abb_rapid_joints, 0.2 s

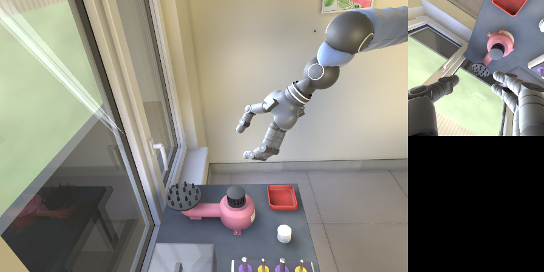R joints -23 103 41 129 -72 -13 20, 691 -516 1064, 66 -9 -75, -30 88 -37, 72, tips 0 -48 176, 15 46 178, -15 46 178. Torso joints 554. Base. Camera 702 138 1510, 14 -83 -54, -99 -10 -11
MoveAbsJ [-22.7,103.1,41.4,129.0,-72.3,-13.5,20.4], vmax, fine, tool0;
g_MoveTo 72.1;
Set_thumb [0.0,-48.1,176.2];
Set_index [15.2,46.4,177.7];
Set_middle [-15.2,46.4,177.7];
Set_torso [554.0];
Set_base [0.0,0.0,0.0];

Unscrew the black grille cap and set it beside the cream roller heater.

MoveAbsJ [-26.3,106.7,42.6,125.7,-73.1,-8.4,42.5], vmax, fine, tool0;
g_MoveTo 73.9;
Set_thumb [0.0,-48.8,176.2];
Set_index [15.2,47.2,177.6];
Set_middle [-15.2,47.2,177.6];
